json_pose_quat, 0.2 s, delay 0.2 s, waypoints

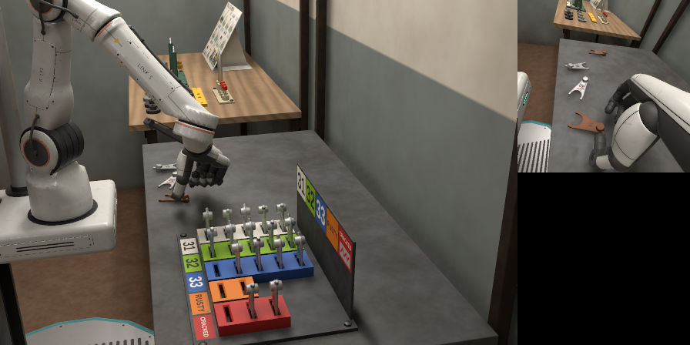R 371 -29 27, -29 18 -94, 52 85 0, 29, tips 23 31 155, 23 102 157, 9 62 105, -14 57 93, -31 56 84. Base. Camera 290 -1461 665, 17 91 -38, 98 -20 -2
{"arm": {"position": [0.371, -0.029, 0.027], "rotation": [0.168, -0.265, -0.948, -0.047], "gripper": 0.029, "thumb": [0.023, 0.031, 0.155], "index": [0.023, 0.102, 0.157], "middle": [0.009, 0.062, 0.105], "ring": [-0.014, 0.057, 0.093], "little": [-0.031, 0.056, 0.084]}, "base": [0.000, 0.000, 0.000]}

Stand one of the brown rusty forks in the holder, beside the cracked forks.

{"arm": {"position": [0.367, -0.026, 0.020], "rotation": [0.166, -0.265, -0.949, -0.049], "gripper": 0.022, "thumb": [0.024, 0.036, 0.154], "index": [0.024, 0.097, 0.156], "ring": [-0.014, 0.057, 0.094], "little": [-0.030, 0.056, 0.083]}}
